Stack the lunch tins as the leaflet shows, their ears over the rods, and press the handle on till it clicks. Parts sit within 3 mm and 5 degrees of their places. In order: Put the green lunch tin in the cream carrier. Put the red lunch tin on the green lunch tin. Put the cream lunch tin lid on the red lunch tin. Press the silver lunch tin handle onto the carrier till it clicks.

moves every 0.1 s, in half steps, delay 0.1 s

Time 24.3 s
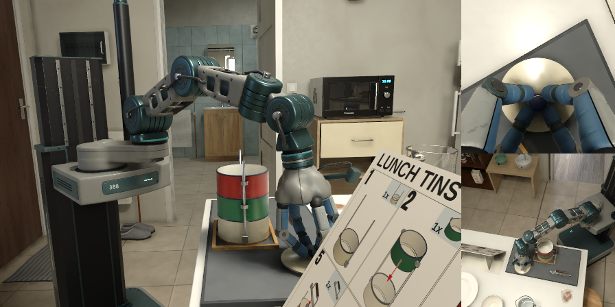C511 R537578410515598492405512471021t500480656i520500656m500520656r480500656e480494466

R500450500t500508497i488500494m500489495r511500495
R500420500i487499494
R500402500
R497394504
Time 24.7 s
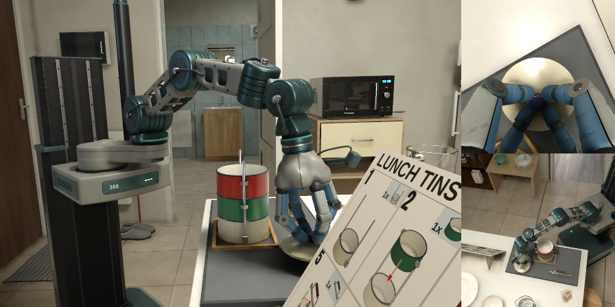C511 R537568410516598492405512471021t500480656i520500656m500520656r480500656e478489467

R495392507
R489394513
R483400520
R478414527
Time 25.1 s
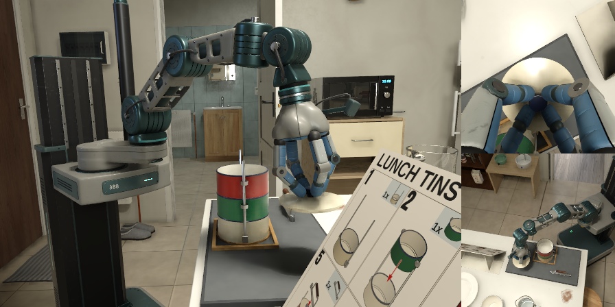C511 R536545411516598491405513471021t500480656i520500656m500520656r480500656e475481468

R471430535
R460450548e471456553
R449462563
R441466573
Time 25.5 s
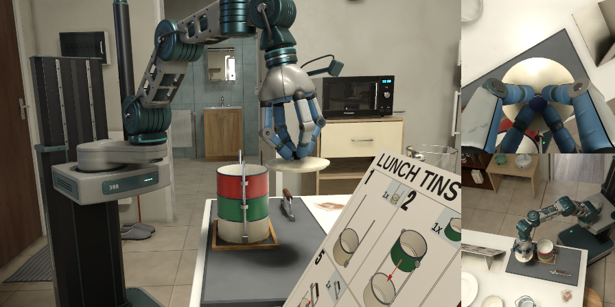C511 R529530419516598491405513471021t500480656i520500656m500520656r480500656e469471475

R435468574
R433468575
R436470576
R443478568
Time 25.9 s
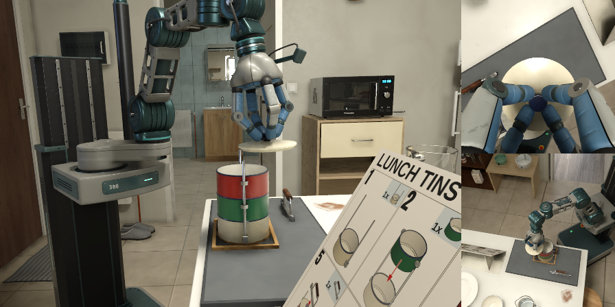C511 R516523435516598491405513471021t500480656i520500656m500520656r480500656e459460494

R452490554
R468512534
R483532520
R495554507i487499494m501488495r511499495
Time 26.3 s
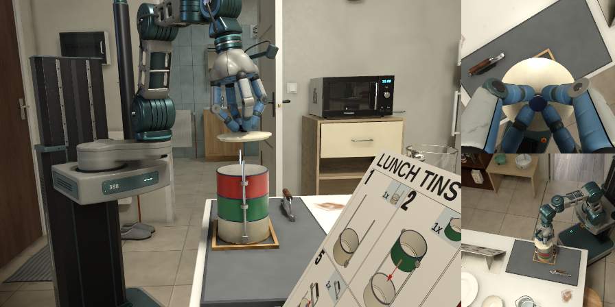C511 R506521446516598491405513471021t500480656i520500656m500520656r480500656e451455508

R498566501i487499494m501489495r511499495
R499560498i487499494m501489495r511499495
R500544500i487499494m501489495r511499495
R498522501i487499494m501489495r511499495
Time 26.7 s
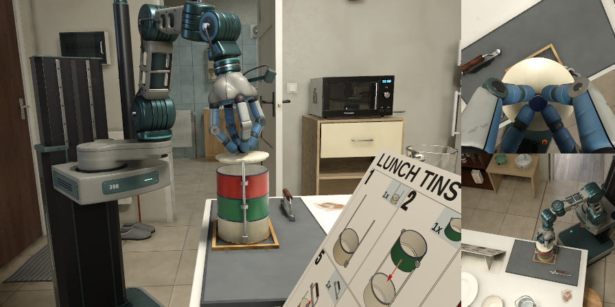C511 R505534447515598492405513471021t500480656i520500656m500520656r480500656e452455508

R498508501i487499494m501489495r511499495
Ri487499494m501488495r511499495
Ri487498494m501488495r511498495
R500498500i487498494m501488495r511498495
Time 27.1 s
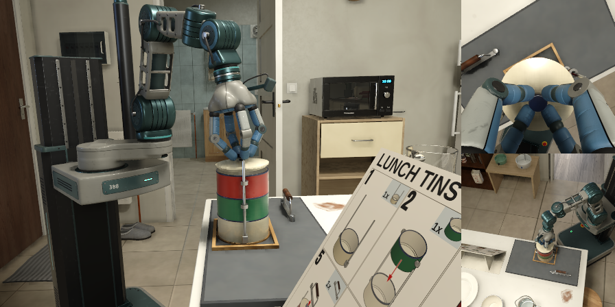C511 R505537447515598492405512471021t500480656i520500656m500520656r480500656e452456508

R502498499500500504500i487498494m501488494r511498495
R502498499501500506500i487498494m501488494r511498495
R502504499502500504500i487498494m501488494r511498495
R500508500i487498494m501489494r511498495
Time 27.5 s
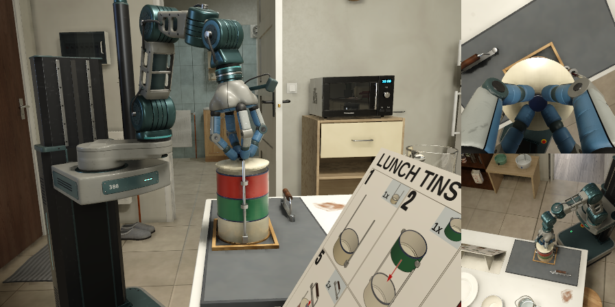C511 R505537447513599492405510471021t500480656i520500656m500520656r480500656e453456507

R500512500i487498494m501489494r511498495
R500512500i487498494m501489494r511498495
R500510500i487498494m501489495r511498495
R500508500i487498494m501489495r511498495
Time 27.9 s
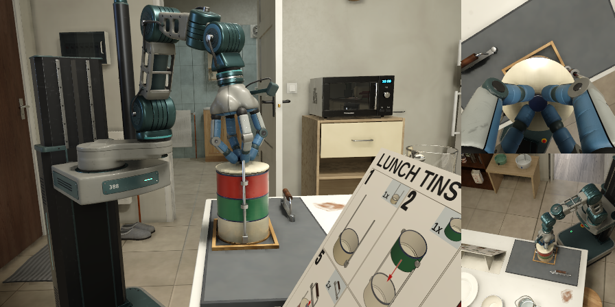C511 R505539447513599493405510471021t500480656i520500656m500520656r480500656e454456506

Ri487498494m501489495r511498495
Ri487498494m501489495r511498495
Ri487498494m501489495r511498495
Ri487498494m501489495r511498495
Rt500506497i490498495m501491496r508498496
Rt500502499i497499499m500497499r503499499
Rt500499500i501500500m500501500r499500500
Rt500497500i503500500m500503500r497500500
Rt500495500i505500500m500505500r495500500
Rt500490500i510500500m500510500r490500500
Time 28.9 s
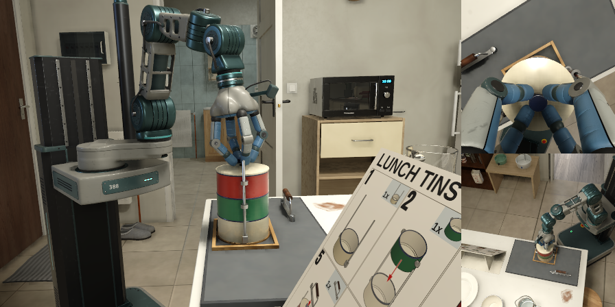C511 R505540447513599493405510471024t500478656i522500657m500521657r479500656e454456506

Rt500492501i508500501m500512501r488500501
Rm500511501r489500501
Rm500508501r491500501
Rm500506501r494500501
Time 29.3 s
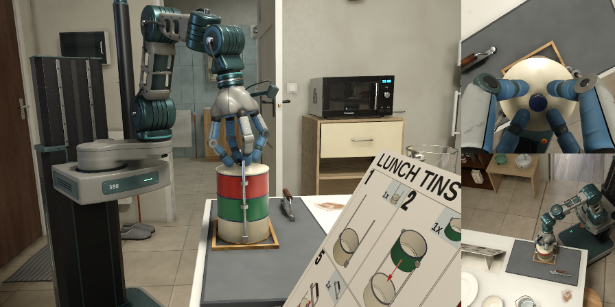C511 R505540447513599493405510471043t500469657i530500657m500532657r469500657e454456506

Rm500503501
Rr499500501
Rm500500501r500500501
R500498500t500496500i504500500m500503500r497500501
R500476500499498498500m500503500r497500501
R501452502499496494500t500497500m500501500r499500500
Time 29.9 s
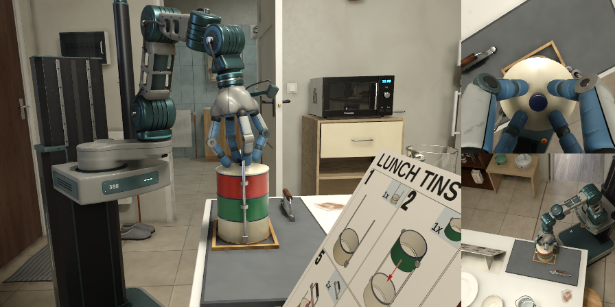C511 R505540447512599493405510471049t500468657i531500658m500536658r464500658e454456506

R508442511496492488500m500498500r502500500
R519450524496488484500m500497500r503500499
R537476546494484480500
R552500561492482477500e487496549
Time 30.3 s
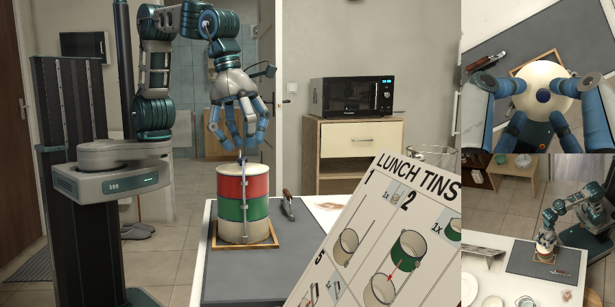C511 R508529450520598491408516465052t500465657i534500658m500536658r464500658e450454511

R563520573491480478500
R566530579490478480500
R567536578490478485500
R567538576491478487500
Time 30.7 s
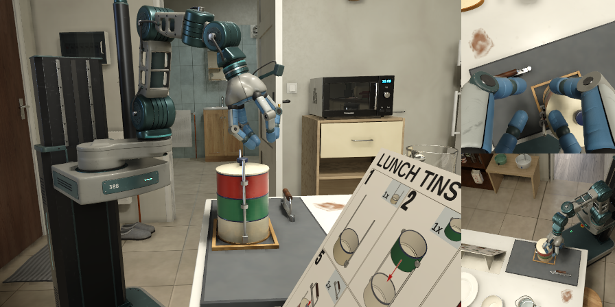C511 R521532465537592490417527451051t500465657i535500658m500535658r465500657e448454520

R559550571492480493500
R549566556494480497500
R534584539494480501500
R520592521495482503500
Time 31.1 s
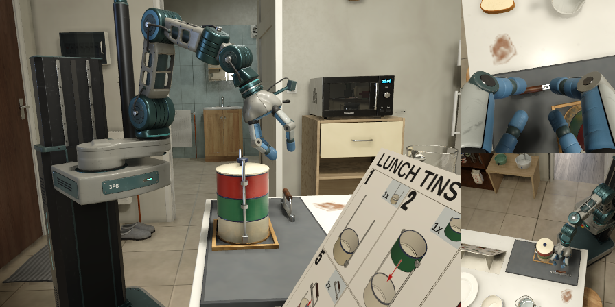C511 R534543479543590491428529437051t500465657i535500658m500535658r465500657e452455523

R507582510496484505500
R501564502496488505500
R499536498
R499512498500498500500
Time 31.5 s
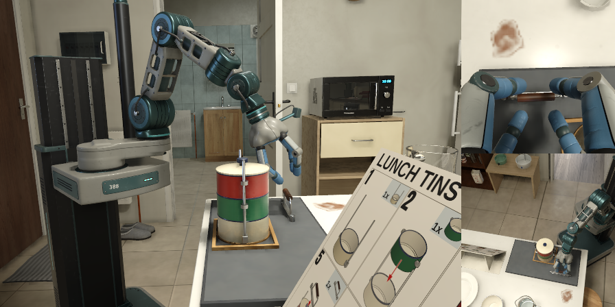C511 R536560482542591493435524428051t500465657i535500658m500535658r465500657e460459519

hold
hold
R500524500
R500546500t500506500i494500500m500494500r505500500
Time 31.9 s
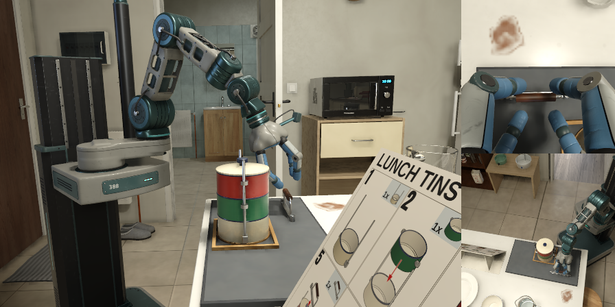C511 R536561482542591493435524428051t500465657i535500658m500535658r465500657e461459518

R500552500t500512500i488500500m500488500r511500500
R498542501t500512500i488500500m500488500r511500500e518520491
R498524501t500512500i488500500m500487500r512500500
Rt500512500i487500500m500487500r512500500
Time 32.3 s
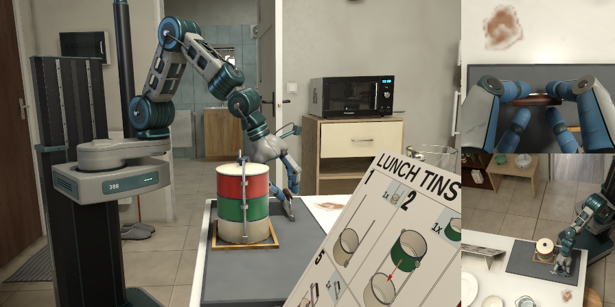C511 R536571482541591493435524428032t500475657i526500658m500526658r473500657e465463515

Rt500501500i495500500m500498499
Rt500511493i483500490m500482490r515500491
Rt500523484i467500476m500466476r531500478
Rt500531479i457500465m500456466r541500467
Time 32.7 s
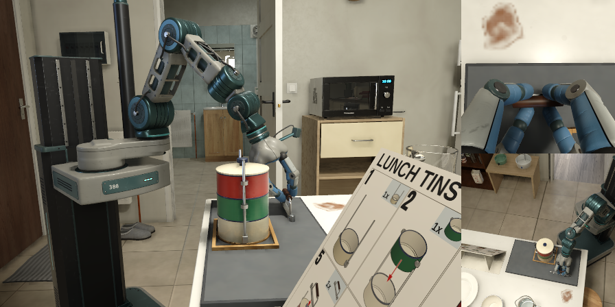C511 R536572482542591493435524428025t500478658i521500659m500522658r479500659e465463515

Rt500526483i462500471m500461471r537500472
Rt500526484i462500471m500460470r537500472
Rt500527483i460500469m500459468r539500470
hold
R500494500
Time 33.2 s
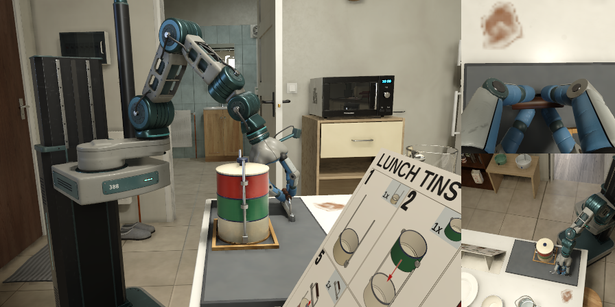C511 R536572482542591493435524428020t500481656i519500657m500520657r480500657e465463515

R500476500
R500452500
R499424498
R498408496501500502500
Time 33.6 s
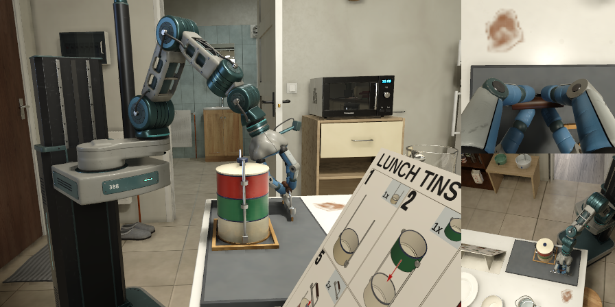C511 R536565482542591493435524428020t500481656i519500657m500520657r480500657e463461517

R495400494t500524485i464500473m500462472r535500474
R492398489500500504500t500527483i460500469m500459468r539500470
R487404484
R482414478
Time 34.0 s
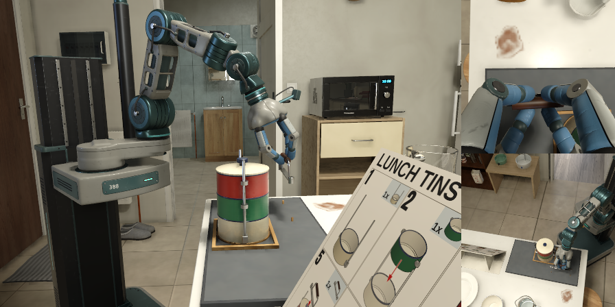C511 R535544481540591493435523427020t500481656i519500657m500520657r480500657e455456522

R475430470501500502500
R470444464
R459458451
R448466439501500502500
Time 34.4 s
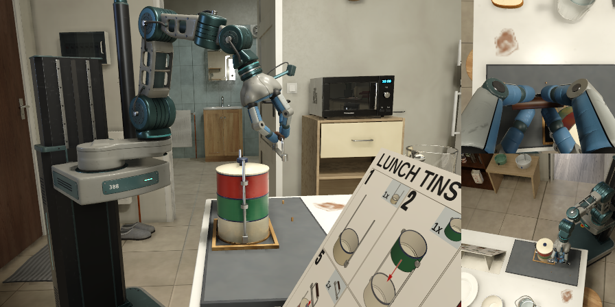C511 R529530475539592493435522427020t500481656i519500657m500520657r480500657e449454522

R440470432502500504500
R436470429
R435470428501500502500
R438474429501502502500
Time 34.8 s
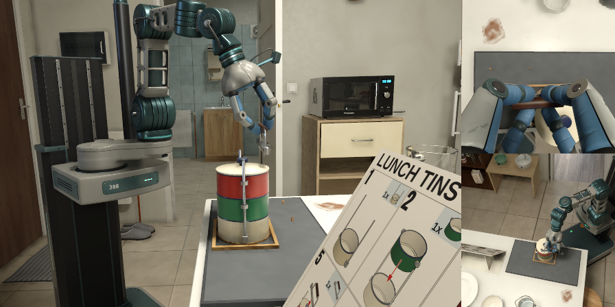C511 R516523460538592493435522428020t500481656i519500657m500520657r480500657e446453518

R448482439
R458494454501500502500
R474508471
R487518484499500503500
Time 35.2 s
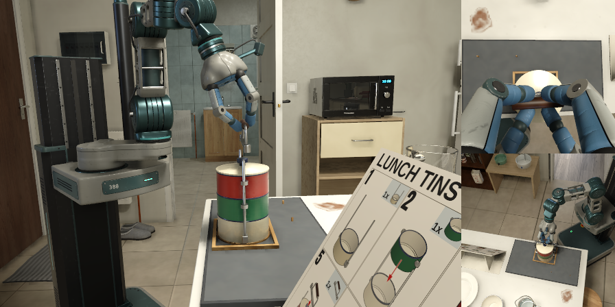C511 R506520448537593493434521428020t500481656i519500657m500520657r480500657e444453511

R495516496
hold
hold
hold
R500500500498500501500
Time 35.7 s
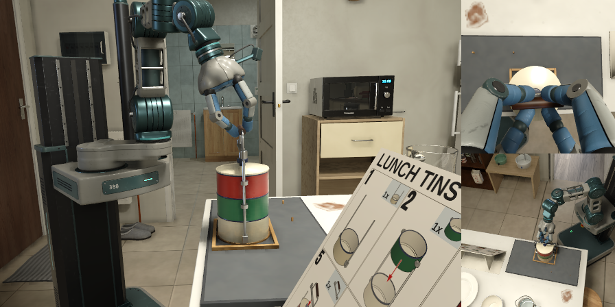C511 R505523447536593493434520428020t500481656i519500657m500520657r480500657e444453510

Rt500526484
R500502500498498501500
R500506500
R500510500
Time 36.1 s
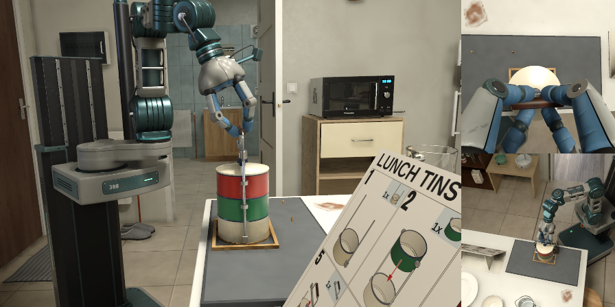C511 R505523447536593492434519427020t500481656i519500657m500520657r480500657e444453511

R500510500
R500508500
R500508500
R500508500
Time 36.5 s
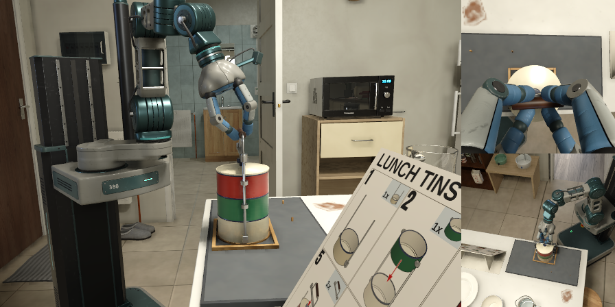C511 R505525447536593492434519427020t500481656i519500657m500520657r480500656e444453511

hold
hold
R499498503
R499492503
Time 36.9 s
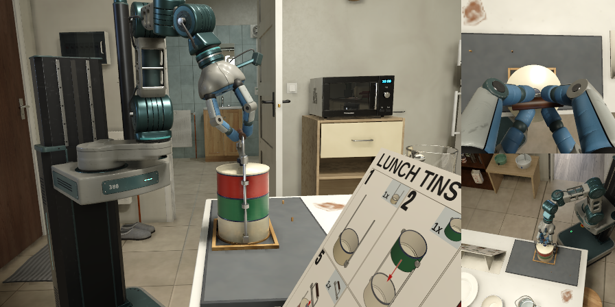C511 R505525447536593492434519427020t500481656i519500657m500520657r480500656e445453510

R500488500
R500486500
hold
R500496500
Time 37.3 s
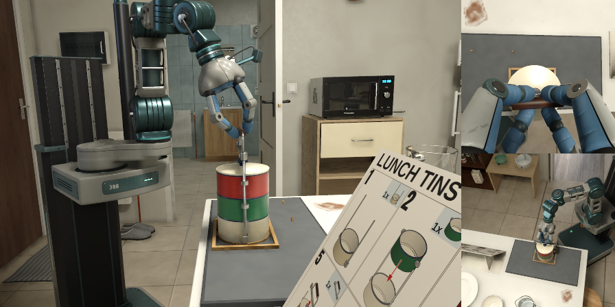C511 R505523447536593492434519427020t500481656i519500657m500520657r480500656e444453511

hold
hold
R500500500498500501500
R500500500498498501500
R501502502
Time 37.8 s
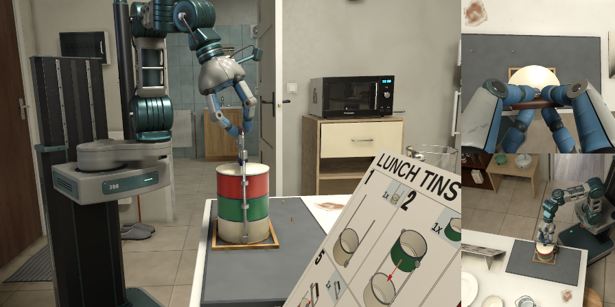C511 R505523447535593492434519427020t500481656i519500657m500520657r480500656e444453511

R500506500
R500508500e505504506
R500510500
R499510503t500525485i460499468m501459468r539499469
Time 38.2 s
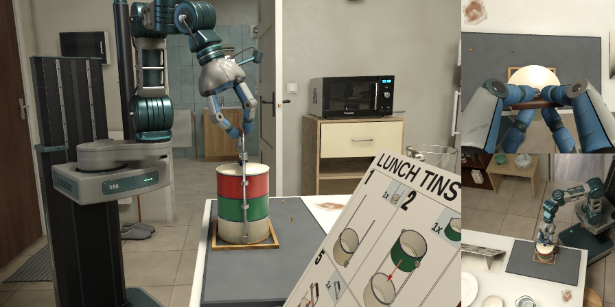C511 R505524447535593492435518426020t500481656i519500657m500520657r480500656e445453511

R497510499
R500510500500500500500
hold
hold
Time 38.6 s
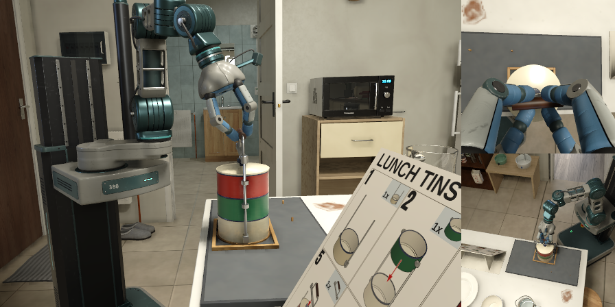C511 R505525447536593492435518427020t500481656i519500657m500520657r481500656e445453511

R501500502
R501494502
R501488502
R500486500
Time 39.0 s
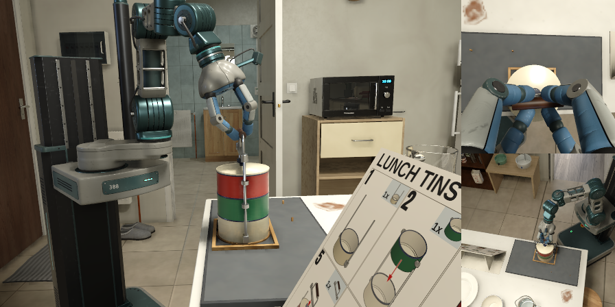C511 R505524447536593492435519426020t500481656i519500657m500520657r480500656e445453511

R500490500
hold
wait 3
R500502500
R500506500
